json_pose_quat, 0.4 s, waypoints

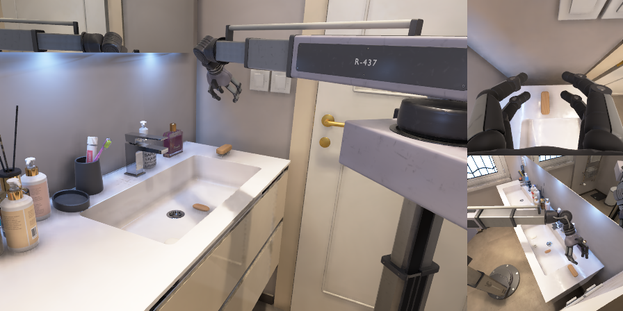R 132 -871 1070, -51 -50 -70, -70 71 0, 54, tips 18 -35 146, 18 35 147, -18 35 147, -18 -35 147. Camera 578 396 1260, -34 -89 -31, -94 34 5
{"arm": {"position": [0.132, -0.871, 1.070], "rotation": [0.359, 0.352, -0.852, 0.147], "gripper": 0.054, "thumb": [0.018, -0.035, 0.146], "index": [0.018, 0.035, 0.147], "middle": [-0.018, 0.035, 0.147], "ring": [-0.018, -0.035, 0.147]}}

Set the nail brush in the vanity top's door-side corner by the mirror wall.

{"arm": {"position": [0.132, -0.871, 0.971], "ring": [-0.018, -0.034, 0.147]}}
